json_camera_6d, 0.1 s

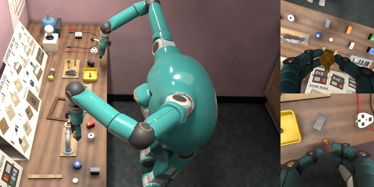R -250 -248 2207, -22 59 78, 8 -79 61, 17, tips 0 -18 146, 12 17 147, -12 16 147. L -261 165 1417, -9 75 66, 28 65 -70, 22, tips 0 22 145, 12 -17 146, -12 -18 146. Base. Camera 1381, 8 -75 -66
{"right": {"position": [-0.250, -0.248, 2.207], "rotation": [-0.972, -0.198, -0.123, 0.083, -0.785, 0.614], "gripper": 0.017, "thumb": [0.000, -0.018, 0.146], "index": [0.012, 0.017, 0.147], "middle": [-0.012, 0.016, 0.147]}, "left": {"position": [-0.261, 0.165, 1.417], "rotation": [0.955, -0.118, 0.272, 0.281, 0.653, -0.703], "gripper": 0.022, "thumb": [0.000, 0.022, 0.145], "index": [0.012, -0.017, 0.146], "middle": [-0.012, -0.018, 0.146]}, "base": [0.000, 0.000, 0.000]}

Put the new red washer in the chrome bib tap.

{"right": {"position": [-0.250, -0.247, 2.210], "rotation": [-0.973, -0.200, -0.119, 0.087, -0.787, 0.611], "gripper": 0.017, "thumb": [0.000, -0.018, 0.145], "index": [0.012, 0.017, 0.147], "middle": [-0.012, 0.016, 0.147]}, "left": {"position": [-0.261, 0.165, 1.417], "rotation": [0.955, -0.118, 0.272, 0.281, 0.653, -0.703], "gripper": 0.007, "thumb": [0.000, 0.004, 0.138], "index": [0.012, -0.004, 0.141], "middle": [-0.012, -0.001, 0.139]}, "base": [0.000, 0.000, 0.000]}
